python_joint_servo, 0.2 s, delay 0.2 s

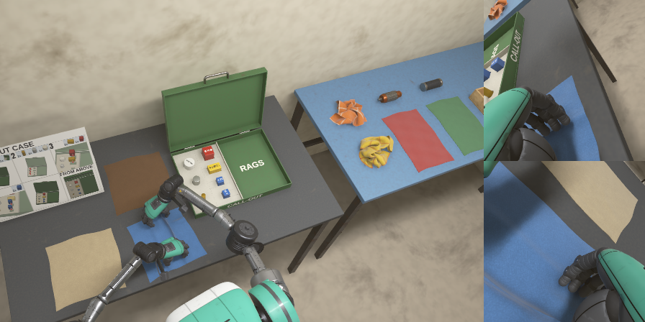R joints 80 16 -64 44 -89 81 110, 621 -93 20, 0 -13 -99, -3 99 -13, 50, tips 15 15 124, 21 79 126, 4 80 125, -12 80 122, -27 82 109. L joints 75 28 -78 99 85 -58 -23, 438 -72 26, 0 -3 -100, -4 100 -3, 50, tips 15 -14 125, 21 -79 126, 4 -80 125, -12 -80 122, -28 -82 110. Torso joints 237. Base. Camera -84 180 1637, 40 -37 -83, -53 -84 12
right.servo_j([1.396, 0.280, -1.111, 0.765, -1.559, 1.418, 1.921])
right.gripper.move(0.050)
right.move_thumb(0.015, 0.015, 0.124)
right.move_index(0.021, 0.079, 0.126)
right.move_middle(0.004, 0.080, 0.125)
right.move_ring(-0.012, 0.080, 0.122)
right.move_little(-0.027, 0.082, 0.109)
left.servo_j([1.316, 0.487, -1.370, 1.722, 1.489, -1.006, -0.406])
left.gripper.move(0.050)
left.move_thumb(0.015, -0.014, 0.125)
left.move_index(0.021, -0.079, 0.126)
left.move_middle(0.004, -0.080, 0.125)
left.move_ring(-0.012, -0.080, 0.122)
left.move_little(-0.028, -0.082, 0.110)
torso.move(0.237)
base.move(0.000, 0.000, 0.000)

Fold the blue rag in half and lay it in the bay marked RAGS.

right.servo_j([1.398, 0.255, -1.115, 0.738, -1.562, 1.409, 1.918])
right.move_index(0.021, 0.080, 0.125)
right.move_middle(0.004, 0.079, 0.125)
right.move_little(-0.028, 0.082, 0.109)
left.servo_j([1.315, 0.487, -1.369, 1.721, 1.491, -1.006, -0.408])
left.move_thumb(0.015, -0.015, 0.125)
left.move_middle(0.004, -0.079, 0.125)
left.move_ring(-0.012, -0.081, 0.122)
left.move_little(-0.027, -0.083, 0.109)
